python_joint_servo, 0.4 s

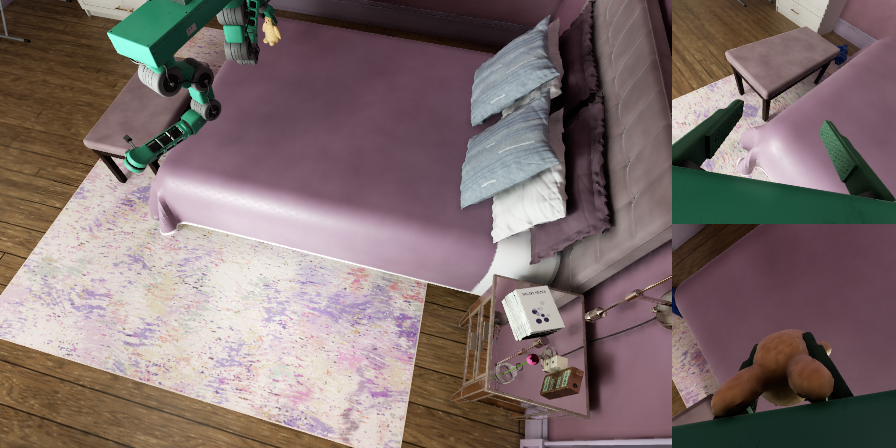R joints 65 -14 46 77 18 -104 -117, 175 -749 246, -6 -45 -89, -99 12 0, 48. L joints 78 -60 49 104 117 -152 138, 205 351 249, 64 -52 -57, -65 -76 -4, 104. Torso joints 229. Base. Camera -1125 1021 1648, 22 -44 -87, -89 -45 0
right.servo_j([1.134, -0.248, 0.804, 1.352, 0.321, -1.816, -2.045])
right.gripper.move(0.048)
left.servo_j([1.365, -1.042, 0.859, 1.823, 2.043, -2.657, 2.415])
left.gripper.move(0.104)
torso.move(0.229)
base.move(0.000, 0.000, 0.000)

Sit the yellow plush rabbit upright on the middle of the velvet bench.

right.servo_j([1.137, -0.254, 0.804, 1.359, 0.322, -1.814, -2.049])
right.gripper.move(0.047)
left.servo_j([1.366, -1.042, 0.864, 1.820, 2.046, -2.665, 2.420])
base.move(0.090, 0.067, 0.242)
